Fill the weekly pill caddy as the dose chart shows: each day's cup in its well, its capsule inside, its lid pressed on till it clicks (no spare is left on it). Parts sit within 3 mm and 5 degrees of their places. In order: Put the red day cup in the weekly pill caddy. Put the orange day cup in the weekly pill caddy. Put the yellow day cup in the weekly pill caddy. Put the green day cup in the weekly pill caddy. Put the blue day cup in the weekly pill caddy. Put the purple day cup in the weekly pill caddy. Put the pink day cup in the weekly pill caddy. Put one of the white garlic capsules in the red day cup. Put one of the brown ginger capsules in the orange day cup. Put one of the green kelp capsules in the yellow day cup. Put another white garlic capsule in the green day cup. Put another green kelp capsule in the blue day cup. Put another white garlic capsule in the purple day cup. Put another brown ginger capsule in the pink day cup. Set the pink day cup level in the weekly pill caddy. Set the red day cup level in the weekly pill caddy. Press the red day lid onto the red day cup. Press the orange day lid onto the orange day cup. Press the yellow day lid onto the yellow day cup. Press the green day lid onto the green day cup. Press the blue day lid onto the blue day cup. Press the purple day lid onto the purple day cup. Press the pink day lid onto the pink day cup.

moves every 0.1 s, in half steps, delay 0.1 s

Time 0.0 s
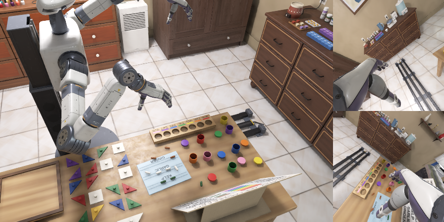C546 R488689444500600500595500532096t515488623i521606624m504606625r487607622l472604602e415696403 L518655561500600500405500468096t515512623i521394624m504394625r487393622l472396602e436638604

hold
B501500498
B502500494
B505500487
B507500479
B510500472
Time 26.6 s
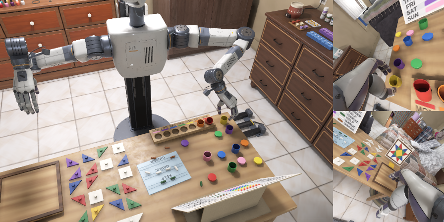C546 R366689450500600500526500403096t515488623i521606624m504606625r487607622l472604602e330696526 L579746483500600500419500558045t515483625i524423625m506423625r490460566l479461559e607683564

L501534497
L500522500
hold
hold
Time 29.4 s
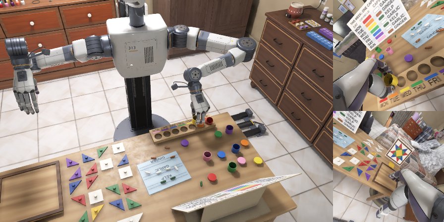C546 R366689450500600500526500403096t515488623i521606624m504606625r487607622l472604602e330696526 L538741471500600500464500593028t515477624i524433625m506434625r490457556l478459551e601682535

L489526497
L497516499t502481495i498510497
Lm500508497
Lt502482495
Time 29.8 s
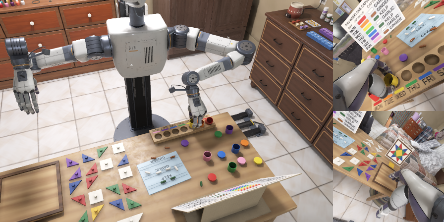C546 R366689450500600500526500403096t515488623i521606624m504606625r487607622l472604602e330696526 L536745470500600500466500594028t515477624i524433625m506434625r490457556l478459551e600684533

Lt502481495
hold
Lt502478494i499511497m500510496
Lt502477494
hold
L498504501m499510496
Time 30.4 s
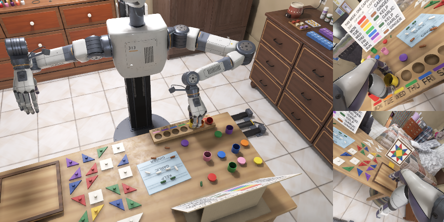C546 R366689450500600500526500403096t515488623i521606624m504606625r487607622l472604602e330696526 L536745470500600500466501594028t515477624i524433625m507434625r490457556l478459551e600684533

L496508500
L494512501t503479494
L496512500e499498494
L498512501
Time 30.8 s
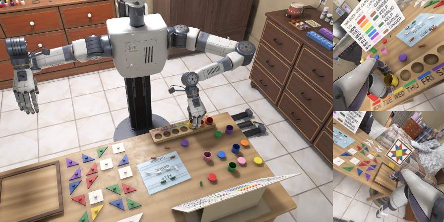C546 R366689450500600500526500403096t515488623i521606624m504606625r487607622l472604602e330696526 L535746470500600499466501594028t515477624i524433625m506434625r490457556l478459551e600684532

L500512500
L500512500
L500514500
L497518499t503477494i498511497
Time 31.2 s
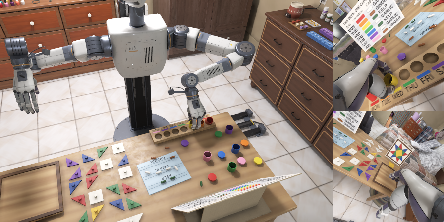C546 R366689450500600500526500403096t515488623i521606624m504606625r487607622l472604602e330696526 L536748470501600499466501594028t514477624i524434625m506434625r490457556l478459551e600685532

L499498498
hold
hold
hold
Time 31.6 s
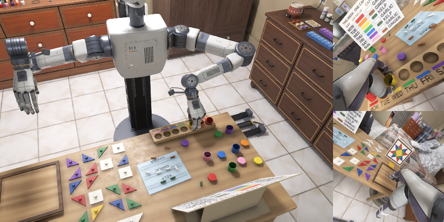C546 R366689450500600500526500403096t515488623i521606624m504606625r487607622l472604602e330696526 L535748470500600500466501594028t515477624i524433625m506434625r490457556l478459551e600685532

hold
hold
L498500501
L498504501
L498508501
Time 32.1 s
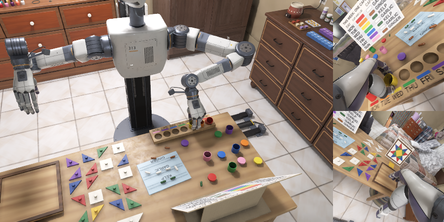C546 R366689450500600500526500403096t515488623i521606624m504606625r487607622l472604602e330696526 L535748470500600499466501594028t515477624i524433625m506434625r490457556l478459551e600685532

L500510500t503478494
L500510500
L500508500
L500508500
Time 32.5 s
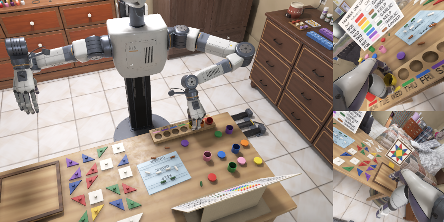C546 R366689450500600500526500403096t515488623i521606624m504606625r487607622l472604602e330696526 L535750470500600500466501594028t515477624i524433625m506434625r490457556l478459551e600686532

hold
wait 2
L500500500
hold
hold
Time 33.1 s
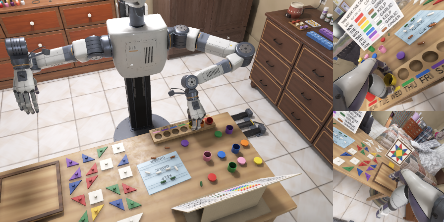C546 R366689450500600500526500403096t515488623i521606624m504606625r487607622l472604602e330696526 L535750470500600500466500594028t515477624i524433625m506434625r490457556l478459551e600686532

hold
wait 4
Lt503482496i498509498m500508498
L500502500t501493499i499504499m500503499
L500504500t500501500i500499500m500499500
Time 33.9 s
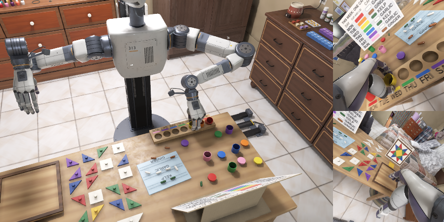C546 R366689450500600500526500403096t515488623i521606624m504606625r487607622l472604602e330696526 L535750470500600500466501594029t515477624i524433625m506433625r490457556l478459551e600686532

L500506500t500503500i500497500m500497500
Lt500505500i500496500m500496500
Lt500508500i500491500m500491500r500501502l501502502
Lt501509501i500491500m500491500r500502506l500502505
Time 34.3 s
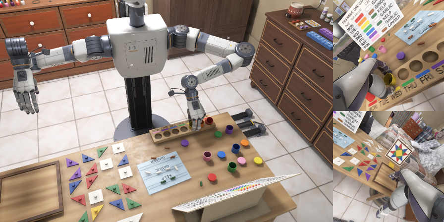C546 R366689450500600500526500403096t515488623i521606624m504606625r487607622l472604602e330696526 L535750470500600499466501594036t514479624i524428625m506428625r490457556l478459551e600686532

Lt501509501i500492500m500494500r500502504l500501504
Li500499500r500502506l500501503
Lt501508500i500502500m500501500r500501505l500500502
Lr500501505
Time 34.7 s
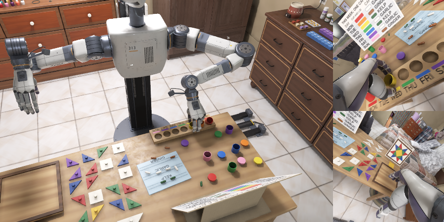C546 R366689450500600500526500403096t515488623i521606624m504606625r487607622l472604602e330696526 L535750470500600500466501594047t515484624i524422625m506422625r490460563l478461556e600686532

L501504502r500500502l501500502
L501500502r500500501
L501482502l500500502
L502460499t500502500l500500502
